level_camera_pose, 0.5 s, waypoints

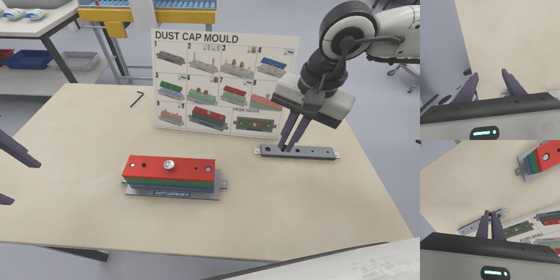R 191 360 280, 1 100 1, -78 0 63, 9. L -389 336 169, 0 100 0, 6 0 100, 70. Base. Camera 467, 0 77 63, 100 0 0
R548590320501600501422500563009 L403584292500600500506500600070 B500500500

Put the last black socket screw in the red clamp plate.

R520585313500600500400500492000
